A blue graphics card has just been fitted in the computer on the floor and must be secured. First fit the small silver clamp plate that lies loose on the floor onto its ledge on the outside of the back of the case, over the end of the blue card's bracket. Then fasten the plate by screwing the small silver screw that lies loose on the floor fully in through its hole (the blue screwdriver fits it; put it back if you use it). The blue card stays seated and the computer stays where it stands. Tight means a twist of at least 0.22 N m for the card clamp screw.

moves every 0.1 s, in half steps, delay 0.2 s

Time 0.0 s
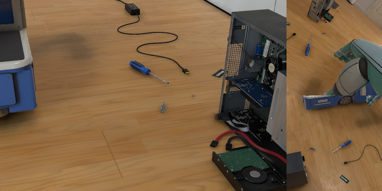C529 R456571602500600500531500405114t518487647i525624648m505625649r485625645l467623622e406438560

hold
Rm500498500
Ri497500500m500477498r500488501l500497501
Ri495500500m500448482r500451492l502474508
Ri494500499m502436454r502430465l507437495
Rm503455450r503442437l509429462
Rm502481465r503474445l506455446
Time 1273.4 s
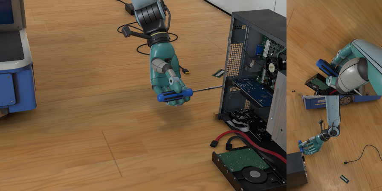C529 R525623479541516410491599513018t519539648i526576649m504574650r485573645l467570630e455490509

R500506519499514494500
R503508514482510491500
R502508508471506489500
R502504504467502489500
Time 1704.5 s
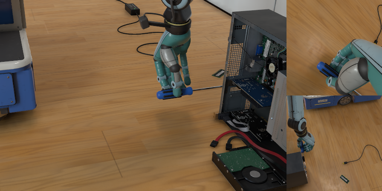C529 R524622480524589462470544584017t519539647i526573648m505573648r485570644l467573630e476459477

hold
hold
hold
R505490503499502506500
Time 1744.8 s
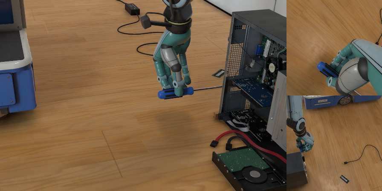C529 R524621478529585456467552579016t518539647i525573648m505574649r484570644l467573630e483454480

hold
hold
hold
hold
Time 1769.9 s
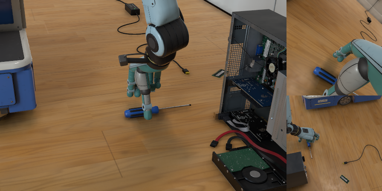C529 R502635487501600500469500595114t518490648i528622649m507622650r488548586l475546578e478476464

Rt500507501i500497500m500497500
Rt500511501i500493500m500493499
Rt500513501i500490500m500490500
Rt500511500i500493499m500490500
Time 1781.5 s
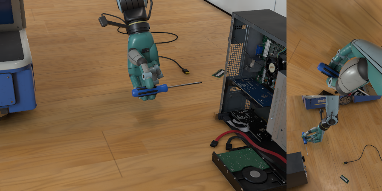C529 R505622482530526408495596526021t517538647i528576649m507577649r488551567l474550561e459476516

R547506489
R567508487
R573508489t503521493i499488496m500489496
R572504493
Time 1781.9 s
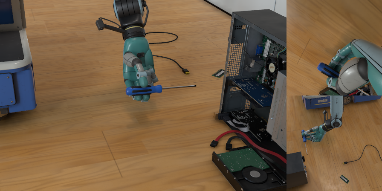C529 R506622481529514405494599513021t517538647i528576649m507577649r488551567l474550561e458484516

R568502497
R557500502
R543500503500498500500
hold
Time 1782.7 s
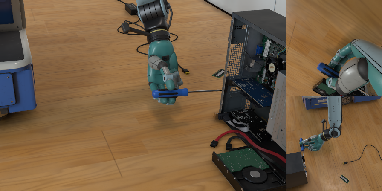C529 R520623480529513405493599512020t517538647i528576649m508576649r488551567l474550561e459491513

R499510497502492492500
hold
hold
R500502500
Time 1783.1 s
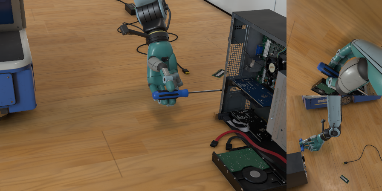C529 R520624480532513406496599513020t518538647i528576649m508576649r488551567l474550561e459491513

Rt503522493m499489496
hold
hold
R503492502
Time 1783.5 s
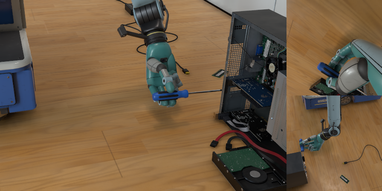C529 R520624480533513406496599513021t518538647i528575649m508576649r488551567l474550561e459491513

R508486502
R508484502
hold
R506494501499500497500
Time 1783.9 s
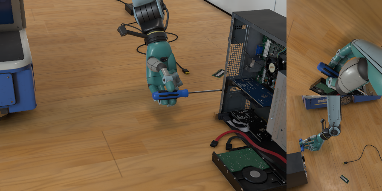C529 R521623480533514406496599513020t518538647i528575649m508577649r488551567l474550561e459489513

Rt503521493m499488496
hold
hold
hold
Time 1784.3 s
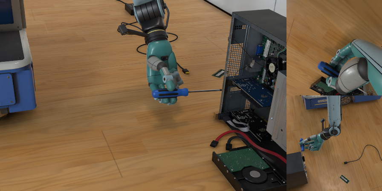C529 R521623480533513406497599513018t519539647i528575649m508576649r488551567l474550561e459489513

R503502502501498494500
R501508503505496489500
R499506506
R498502508502496492500
hold
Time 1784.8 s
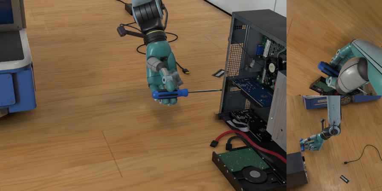C529 R521624480534513407500599514018t519539647i528574649m507576649r488551567l474550561e458489513

hold
hold
hold
R502496501
R502494501
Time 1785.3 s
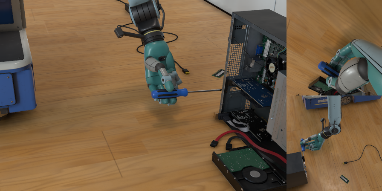C529 R520624481535513407501599514018t518539647i528574649m507576649r488551567l474550561e458489513

R502492501
R502492501
Rt503521493m499487494
hold
R502496501
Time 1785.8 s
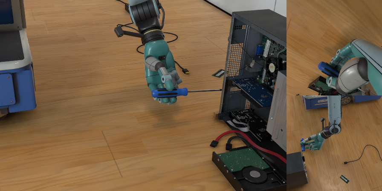C529 R520623481536513407501599514018t518539647i528574649m507576649r488551567l474550561e458488514

hold
hold
hold
R481486500504504509500
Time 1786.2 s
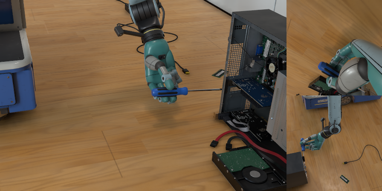C529 R520622481535513407501599514018t518539647i528574648m507576649r488551567l474550561e458487514

R464476501507506519500
R449474499520506522500
R444480499530504521500
R453486499539502517500
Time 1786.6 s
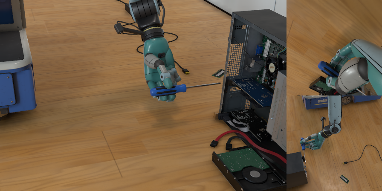C529 R518620481534516407496599516018t519539647i528574649m507575648r488551567l474550561e461481514

R464490501543502517500
R474494505546502517500
R480496506547502515500
R480498506547502515500t500521493m500489496
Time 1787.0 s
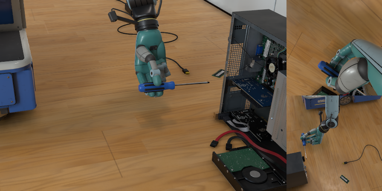C529 R511619482531537412487593534018t519539647i528574649m507575648r488551567l474550561e465467510

R481498507547502515500
R484498507547502515500
R485498505547502515500
R490498505539502512500
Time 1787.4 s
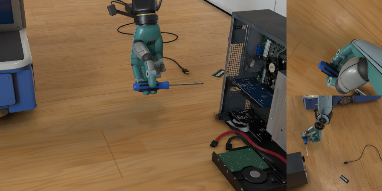C529 R508620484526559424480581556018t519539647i528574649m507575648r488551567l474550561e471457503

R493500503530502509500
R494500499522502506500
R495502497519500507500
R495502497517500506500
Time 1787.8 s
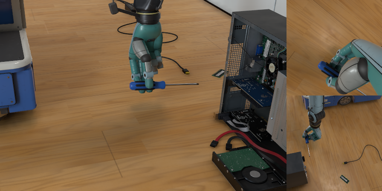C529 R506620485522574437476567570018t519539647i528574649m507575648r488551567l474550561e479452496

R495502497520500505500
R497502498522500506500
R498502499525500506500
R499504502528500508500
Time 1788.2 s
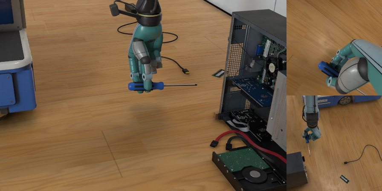C529 R505621485519581444474559576018t519539647i528574649m507575648r488551567l474550561e482451491

R499504502534500509500
R497506501540500511500
R498506499544500513500
R498508499547500512500
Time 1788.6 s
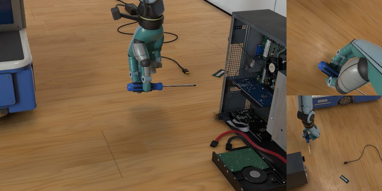C529 R504622486515589456471546584018t519539647i528574649m507575648r488551567l474550561e481452483

R497508498548500513500
R494510499548500513500
R495510497547500515500
R495510497545500514500
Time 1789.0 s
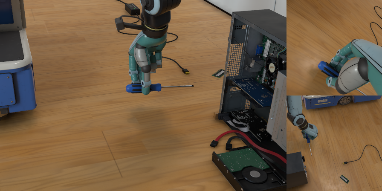C529 R504624487509597479469523592018t519539647i528574649m507575648r488551567l474550561e479458472

hold
Rt500521492i499491497
R498500499508500502500
hold
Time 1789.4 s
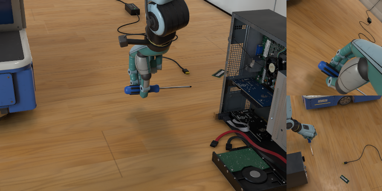C529 R503625487502600500468501595018t519539647i528574649m507575648r488551567l474550561e477466464

hold
R500500500
R500504500
R500518500500502496500
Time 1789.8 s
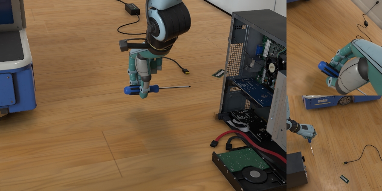C529 R503625487501600502468499595018t518539647i528574648m508575648r488551567l474550561e477467463

R498536499502504492500e496528495
R497550498502506489500
R498556499503508488500
R498554499502506489500
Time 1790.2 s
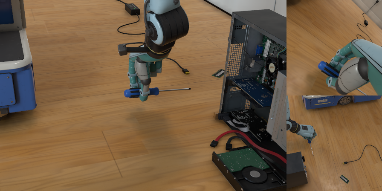C529 R503630487504600503470499595018t518539647i528574648m508575648r488551567l474550561e477470463

R500550500501504491500
R500542500
R500534500
hold
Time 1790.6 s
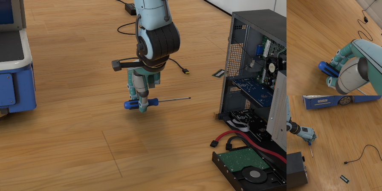C529 R503638487509600503472499596018t518539647i528574648m508575648r488551567l474550561e474478462

hold
hold
hold
hold
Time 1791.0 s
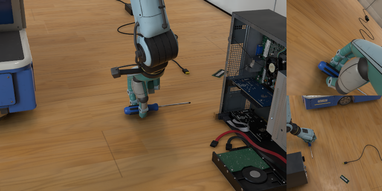C529 R503640487509600503472500596018t518539647i528574648m508575648r488551567l474550561e473481462

R500502500
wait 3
R500500500
hold
hold
R500500500t500511497i499496499m500494498
Rt500501500i500499500m500499500
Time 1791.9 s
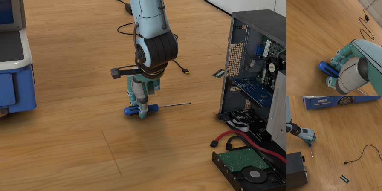C529 R503641487509600503472500596018t518539647i528574648m508575648r488551567l474550561e473481462

Rt500499500i500501500m500501500
hold
hold
R500500500
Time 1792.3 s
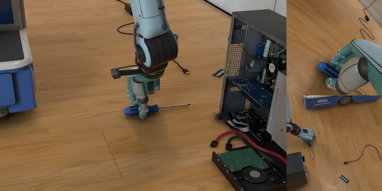C529 R503641487509600503472500596022t518536648i528575649m508577649r488551567l474550561e473481462

hold
Rt500502499
Rm500499499
Rt500499499i500504500m500503499
Rt500497500i500506500m500505500
Rt500496500i500507500
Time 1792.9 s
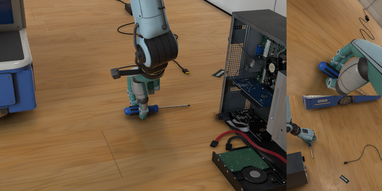C529 R503641487509600503472500596022t518536647i528575648m508577648r488551567l474550561e473481462

Rm500501500
Rt500499500
Ri501500500m500499500
Ri500499500
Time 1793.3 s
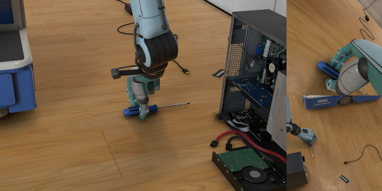C529 R503641487509600503472500596031t518533647i528582648m508581648r488551567l474550561e473481462

hold
hold
R500490500i500499500
R500480500
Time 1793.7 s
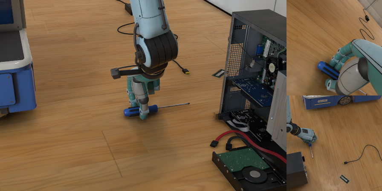C529 R503641487509600503472500596030t518533647i528581648m508581649r488551567l474550561e473481462

R502468501496496510500i500498500
R503462499493492519500
R504470500493492519500t500499500r500499501l500499501
Rt500498501i500501501r500499502l501498503
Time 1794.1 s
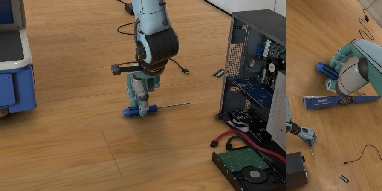C529 R503637487506600502471500596029t518533647i528580648m508581649r488551567l474550561e474478463

Rr500498507l501498507
R500496500t500498501m500501501r500499505l500499505
Ri500501500l500499502
Rr500500502l500500502
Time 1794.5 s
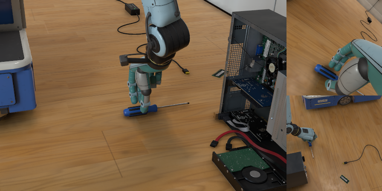C529 R503635487501600500469500595032t518531648i528581649m508581649r488549572l474548565e475477464

Rr500499503l501500502
Rt500495501i500507502m500502500l501500502
Rt500483502i499519503m499513501r500497518l502497506
Rt500468501i498533501m498524502r498510548l502499533
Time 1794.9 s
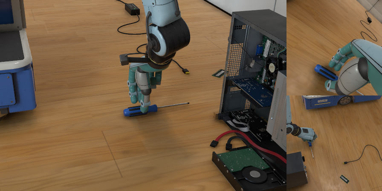C529 R503635487500600500469500595036t518529648i528583650m508582650r488548575l474547568e475477464

Rt500465498i497533497m498531501r496548565l497526556
Rt500474497i497520497m498530498r496575549l490568549
Ri499510497r499560520l491569522
Rr501533500l495547496
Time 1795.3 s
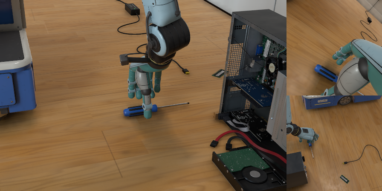C529 R503635487500600500469500595108t518492648i525621649m506616651r484590644l471574628e475477464

Rr501512498l500518493
Rt500505501i500496501m500498500r500502499l501497501
Rt500509501i500492501m500495500r500494500l501491504
Rt500511501i500489501m500491500r500490500l500495503
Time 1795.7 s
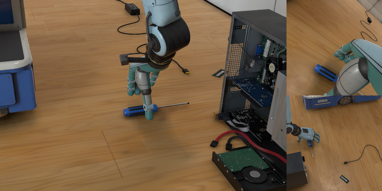C529 R503635487500600500469500595114t518488647i525623648m505624649r485623645l467618625e475477464

Rt500511500i500490500m500490500r500490500l500497501
Rt500511500i500490500m500489500r500490500l500495502
Rt500511500i500490500m500490500r500490500l500493502
Rt500511500i500490500m500489500r500489500l499493500
